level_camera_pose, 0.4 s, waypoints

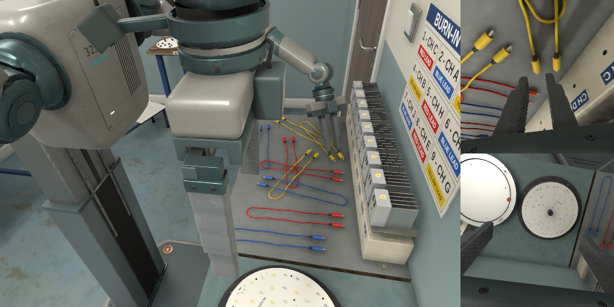R -13 246 215, 0 100 0, 21 0 98, 128. L 301 666 834, 13 87 -48, 96 0 26, 25. Base. Camera 720, -6 62 78, 100 9 0
R497562304500600500521500598128 L575666458513587452596500526025 B500500500

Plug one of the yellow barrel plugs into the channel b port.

L576676458513588454596500527025
